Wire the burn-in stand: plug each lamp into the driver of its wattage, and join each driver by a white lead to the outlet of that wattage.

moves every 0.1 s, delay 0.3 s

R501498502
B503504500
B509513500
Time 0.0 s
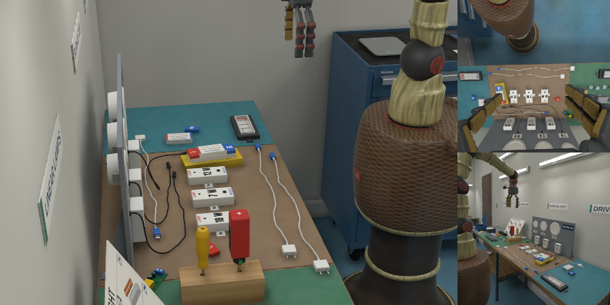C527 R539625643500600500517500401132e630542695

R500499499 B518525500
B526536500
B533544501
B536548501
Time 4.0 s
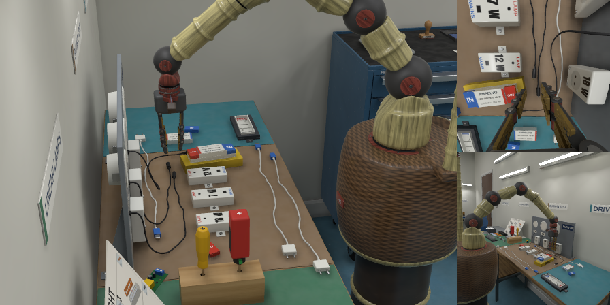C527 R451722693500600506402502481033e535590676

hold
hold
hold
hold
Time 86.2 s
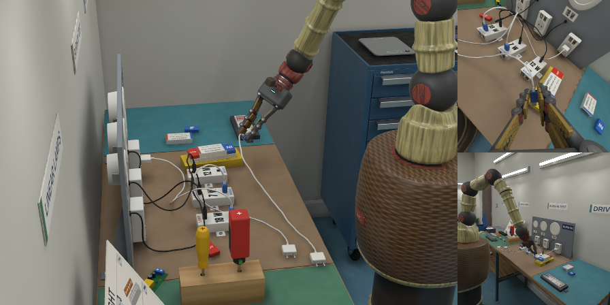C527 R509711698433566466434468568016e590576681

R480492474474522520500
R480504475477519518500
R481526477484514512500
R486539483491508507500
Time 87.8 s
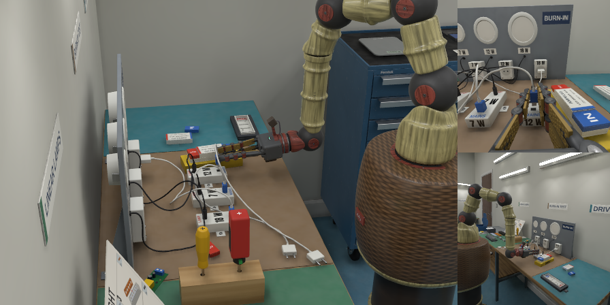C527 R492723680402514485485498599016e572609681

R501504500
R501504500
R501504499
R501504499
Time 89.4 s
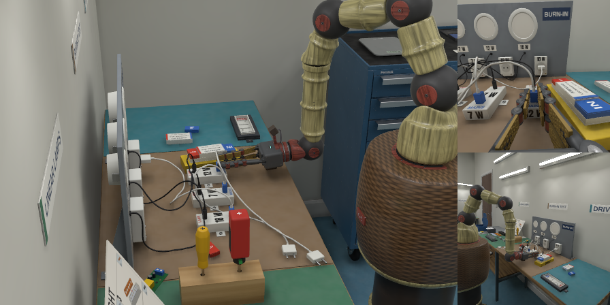C527 R493729680402512485485498599016e569617683

hold
hold
R504497499500500500505
R514492501
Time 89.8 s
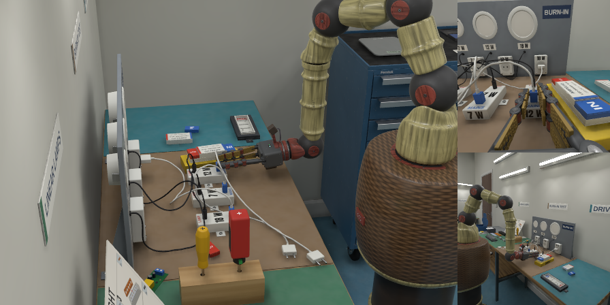C527 R492729680402514485485499599026e570615682

R525483502500500500525
R534467497503496500500
R537457489506490500500
R534463480513480500500
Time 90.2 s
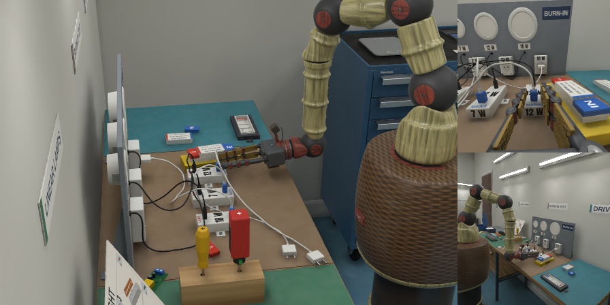C527 R497726680402514485485499599035e573612684

R530476474519471500500
R523486472522466502500
R518490472522465504500
R515493471522465507500
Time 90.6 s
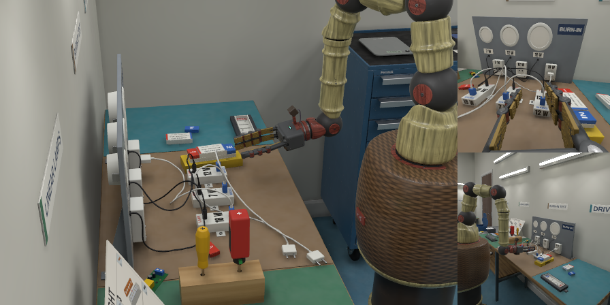C527 R511712673408519464461483591055e586596685

R514494470522465509500
R512495469521465510500
R511496469521466511500
R509497469520466513500
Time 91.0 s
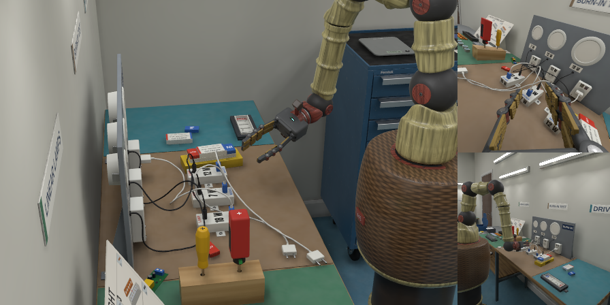C527 R518709661432529433428454553055e587590683

R508497468519466514500
R508497468517466515500
R508497468516466516500
R508496469515466517500
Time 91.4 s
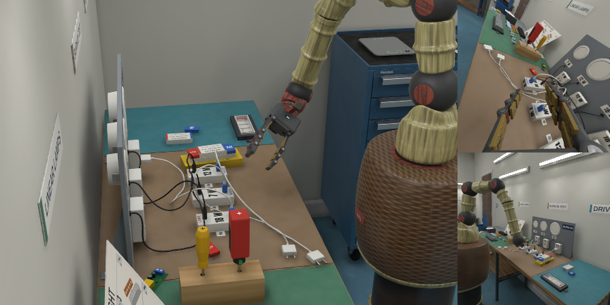C527 R521709649463542417425433499055e583586675

R508496469514466518500
R509497469513467519500
R509497469512467519500
R509497468511466518500
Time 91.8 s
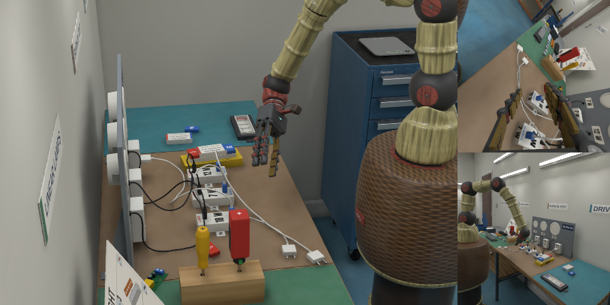C527 R524708636492556417455424453055e579581664

R508497468510466518500
R509497469509466519500
R510497469508466519500
R510498470507466519500
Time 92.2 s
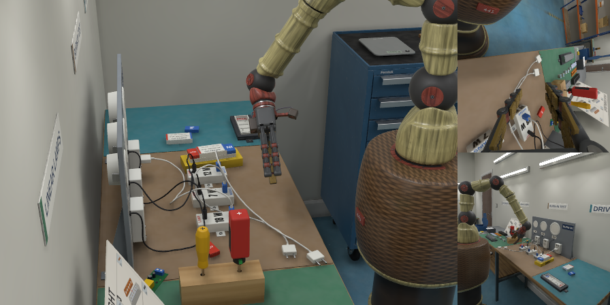C527 R527707623514570430506429430055e580577651

R511499470507466518500
R512500471506466518500
R513501472505465518500
R514504473504465518500
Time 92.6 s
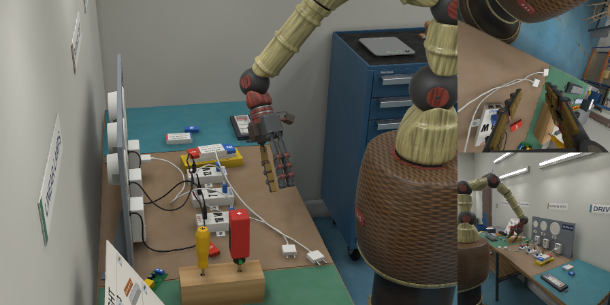C527 R530707610524583449557446439055e584572638

R515505474504465517500e519498480
R516506475504465517500e520499483
R518508477504464517500
R519511477503464517500
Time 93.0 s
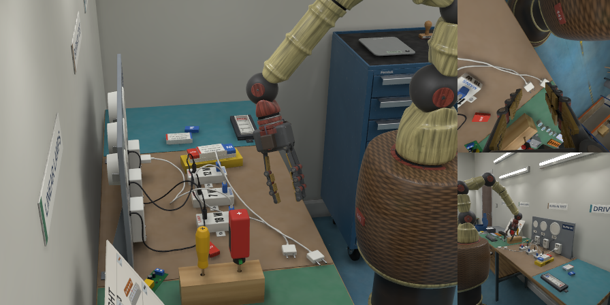C527 R535709598522592468592469475055e592570629

R521516477503465515500
R523527475502470513500
R523537474502477510500
R517538483501487506500
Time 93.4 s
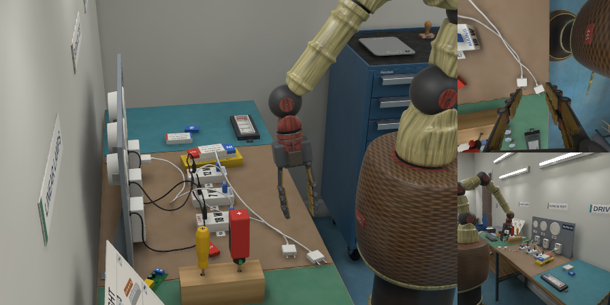C527 R543715587512598483597492525055e601569623

R508529493
R502515500
hold
R500498502
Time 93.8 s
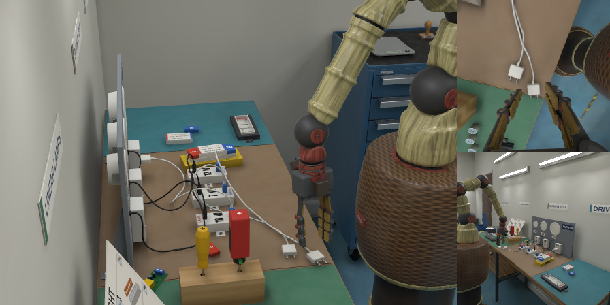C527 R550729579506599488589500546055e599575616

hold
R501499501
hold
hold
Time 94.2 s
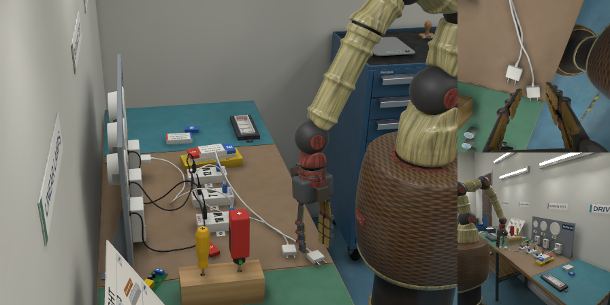C527 R550731579506599488589500545055e598576616

R500499501
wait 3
R501502500500499500487
R502506499
R502510500
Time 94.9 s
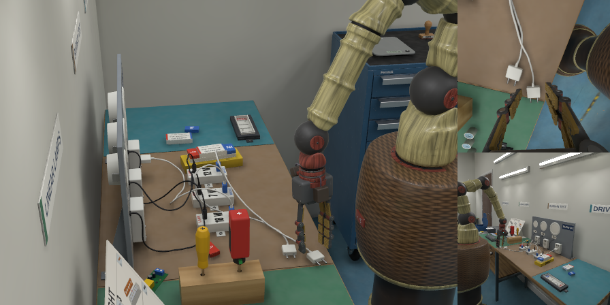C527 R550731579506599487589500545055e598576616

R501510501
R501508501
R500505501
R501503501
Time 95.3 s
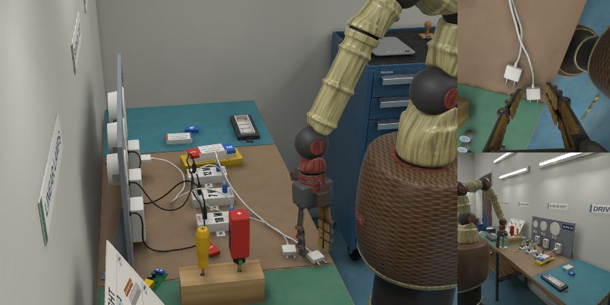C527 R550735579506599488589500546049e596579614

hold
hold
R501501501499500500460
R501501501499500500460
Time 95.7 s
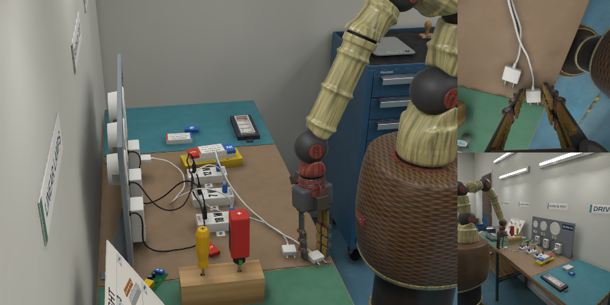C527 R550737579506599488589500546042e595579614

R501501501499500500460
hold
hold
R500500501499500501460
R498500500499500501500
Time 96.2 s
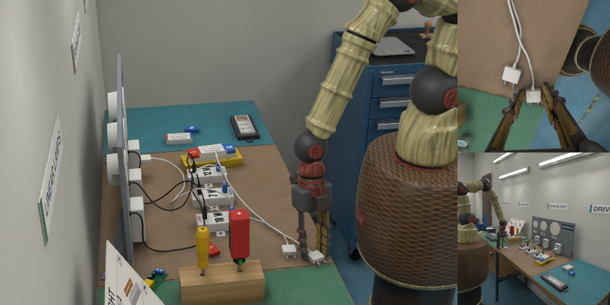C527 R550737579507599488589500546041e595580614

hold
hold
hold
hold
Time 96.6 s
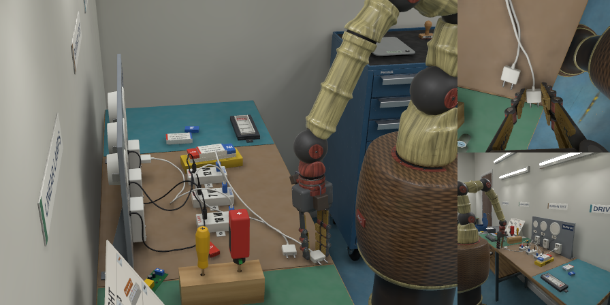C527 R550737579508599488589499546034e594580614

hold
R499486502
R497471507
R493458520500503501500e521479520
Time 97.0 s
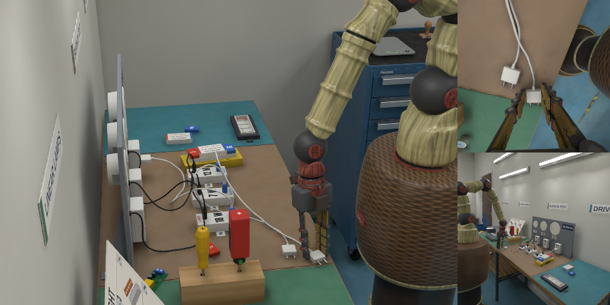C527 R550737579508599488589499546033e594580614

R489456534500507500500e522481523
R483462545500515499500
R478472553501524499500
R475480557501530499500
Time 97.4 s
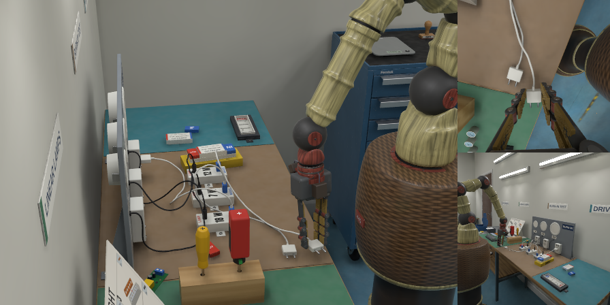C527 R548725584506599487590501543033e604572622

R474482558501533499500
R476483558502534499500
R476483558502535500500
R476483559502535500500
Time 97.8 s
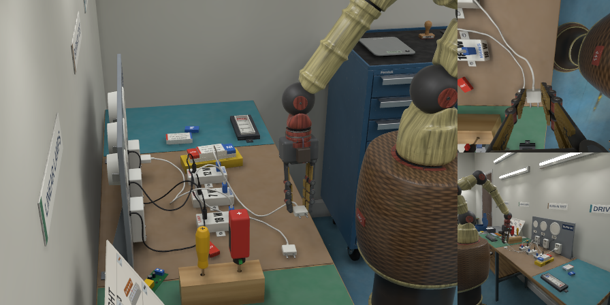C527 R539714606502599484599500510033e607567630

R475482559501535499500
R475483558501535499500
R473483557501535500500
R468483554502535500500
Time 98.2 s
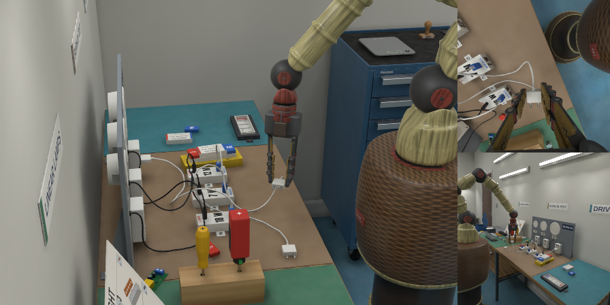C527 R529707630495599485592499461033e606565636

R461483547502535499500e476504512
R450486532501535499500e467508510
R442489516501534500500e461511506
R437491503501529500500e457513502
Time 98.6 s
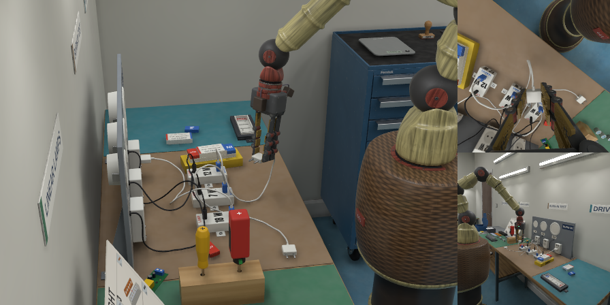C527 R516700652489599489563498422033e600564641

R437493493501522501500e456516500
R438495488500512501500e455519498
R439495485
R441498479500501501500
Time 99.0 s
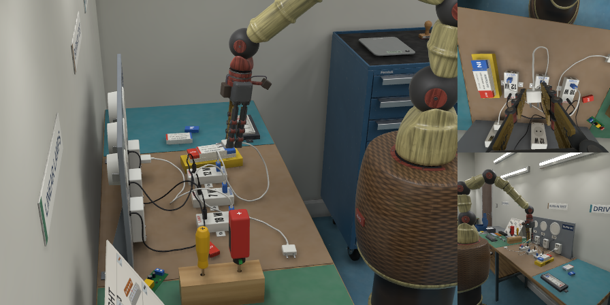C527 R492696658488599495523498403033e584569643

R445503472
R454515464
R463527462
R473542470
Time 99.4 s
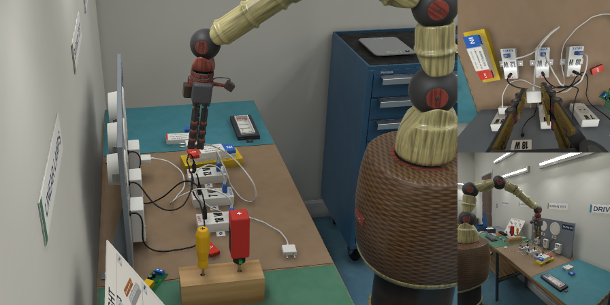C527 R467696651488599496516498401033e565578641

R482551482
R490547492
R495534497
R499516500
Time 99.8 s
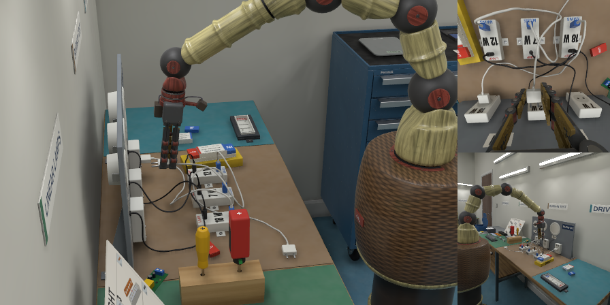C527 R452709639488599497516499401033e552591637

R501505500
hold
hold
hold
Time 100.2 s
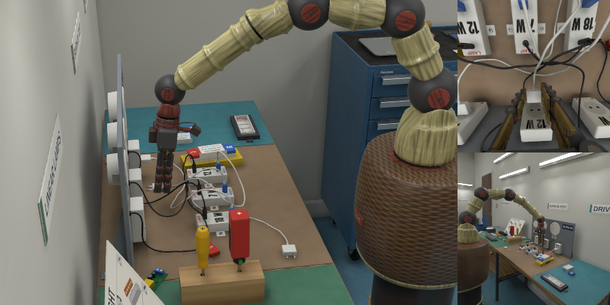C527 R449721637487599496516499401033e549596636

hold
R500498499500501501500
R499498498
R498498497500501501500
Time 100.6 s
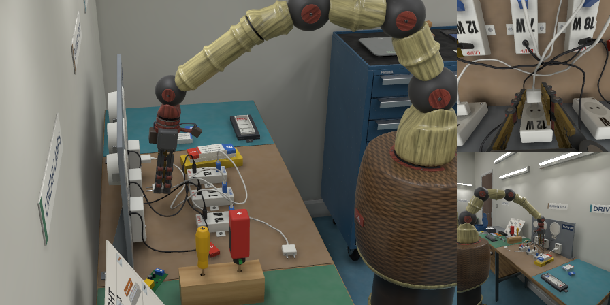C527 R449721637487599496516499401033e548597636

R496499498
R495498499
R495498499
R495497499
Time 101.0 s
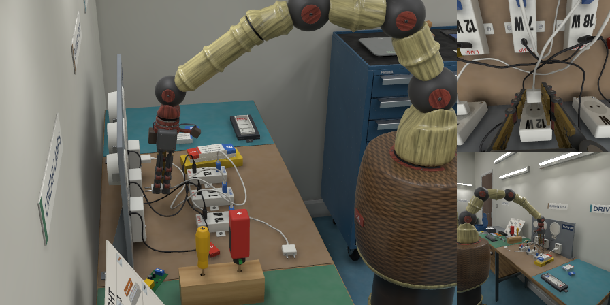C527 R448721636486599497515499401033e548597636

R494498499
R494499499
R494499499
R491499498
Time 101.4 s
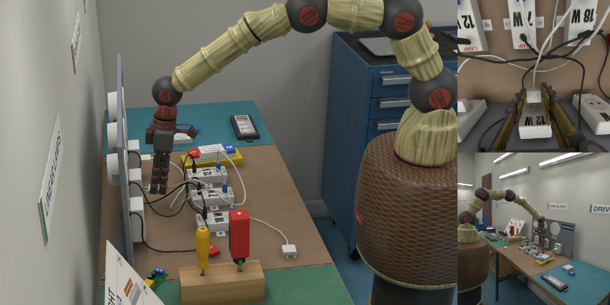C527 R446721636486599497515499401033e546599636

R490499498
R490499498
R491499499
R489499498
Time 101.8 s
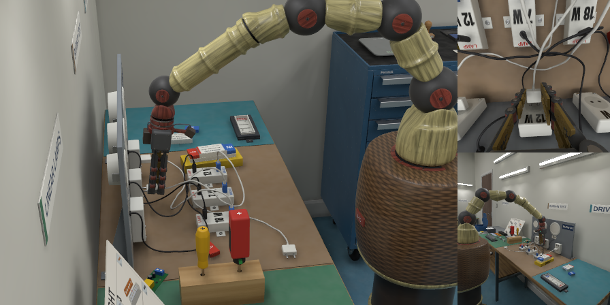C527 R444721636487599497515499401033e545600636

R487499498
R485499498
R484499497500500503500
R482499497
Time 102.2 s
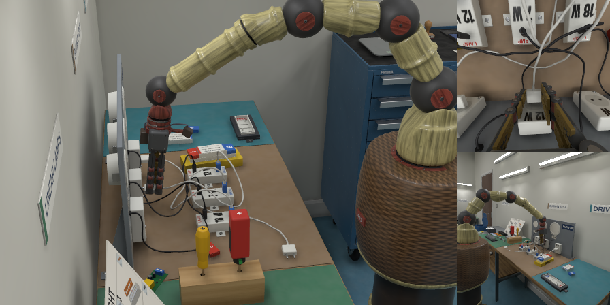C527 R444721636488599497515499401033e543602635

R481499497
R484498498
hold
hold
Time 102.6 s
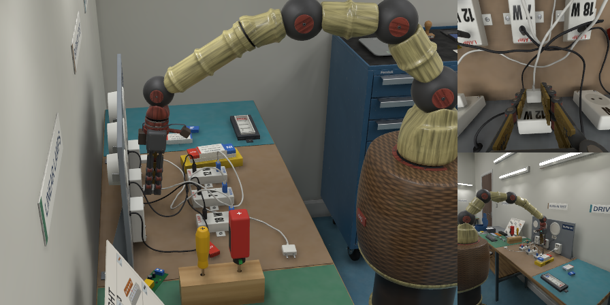C527 R442721636489599497515499401033e541604635

R493499498500501505510
R500499499
R501499499
hold
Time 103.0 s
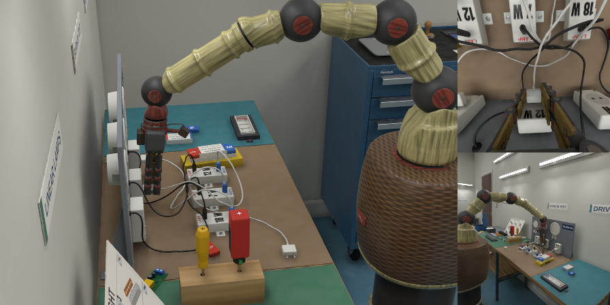C527 R442721636489599497515499401033e542603635

hold
hold
hold
R503495500500500500505
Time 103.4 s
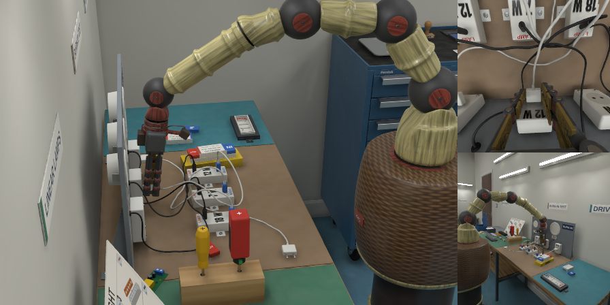C527 R442722635487599497515499401043e544601635

R504484501
R507470500500499500508
R517456496500498500500
R529451491500495500500
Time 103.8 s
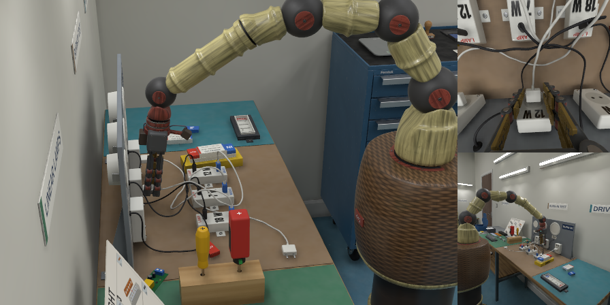C527 R442721635486599497515500401049e545599635

R542458483500485500500
R552473476500475500500
R557487472500469499500
R557492471500466499500
